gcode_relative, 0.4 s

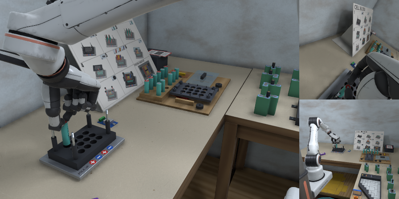R 695 112 100, 11 5 -99, 34 -94 -1, 2, tips 24 50 155, 25 83 157, 9 64 89, -14 61 80, -31 60 72. Base. Camera 173 497 469, 51 -74 -44, -83 -56 0

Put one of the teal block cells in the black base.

G91 G1 X0.3 Y0.1 Z-10.2 A0.3 B0.2 C0.0 S0.0
